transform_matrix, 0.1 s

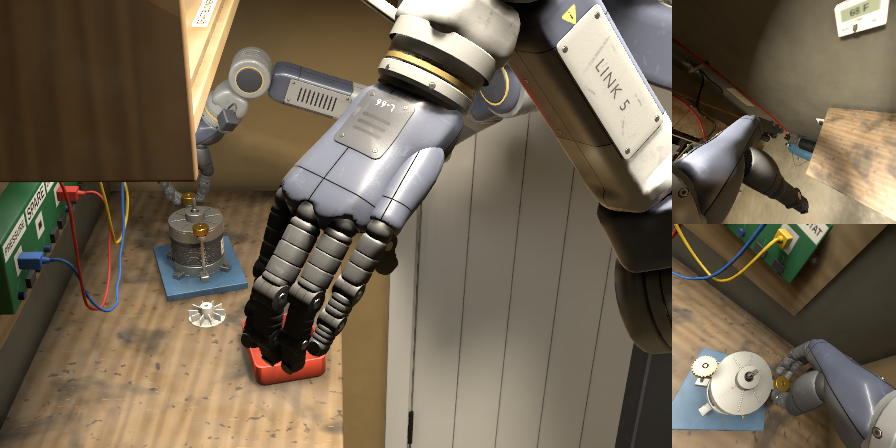R 432 -610 975, -1 1 -100, 88 -47 -1, 20, tips 15 29 125, 24 65 125, 6 63 127, -10 40 66, -22 39 59. L 626 278 1353, 4 -8 -100, -93 -36 -1, 96, tips 15 12 123, 21 -106 124, 4 -106 125, -13 -107 122, -28 -104 102. Base. Camera 850 722 1678, -40 -78 -48, -89 46 0
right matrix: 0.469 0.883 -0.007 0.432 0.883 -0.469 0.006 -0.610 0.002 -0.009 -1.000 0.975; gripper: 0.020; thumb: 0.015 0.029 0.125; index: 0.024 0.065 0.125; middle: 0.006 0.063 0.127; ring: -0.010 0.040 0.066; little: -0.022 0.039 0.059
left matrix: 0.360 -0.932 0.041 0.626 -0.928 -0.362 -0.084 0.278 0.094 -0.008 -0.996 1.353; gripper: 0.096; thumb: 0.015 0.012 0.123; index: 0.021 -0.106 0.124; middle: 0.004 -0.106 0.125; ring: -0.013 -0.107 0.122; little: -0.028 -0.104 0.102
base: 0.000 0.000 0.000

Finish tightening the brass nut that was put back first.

right matrix: 0.429 0.903 -0.005 0.433 0.903 -0.429 0.001 -0.609 -0.001 -0.005 -1.000 0.975; gripper: 0.004; thumb: 0.015 0.039 0.122; index: 0.023 0.061 0.124; middle: 0.006 0.057 0.123; ring: -0.010 0.040 0.064; little: -0.021 0.039 0.058
left matrix: 0.360 -0.932 0.040 0.627 -0.928 -0.362 -0.086 0.278 0.094 -0.007 -0.996 1.353
